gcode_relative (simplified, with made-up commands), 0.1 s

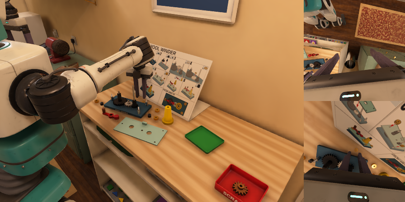R 599 -130 889, 0 0 -100, 16 -99 0, 29. L 363 369 1133, 0 0 -100, 0 100 0, 128. Base. Camera -193 -625 1454, 74 40 -54, 46 -89 -3

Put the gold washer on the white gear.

T1 G91 G1 X2.2 Y-1.0 Z-5.7 A-0.1 B0.1 C-2.0 S28.8
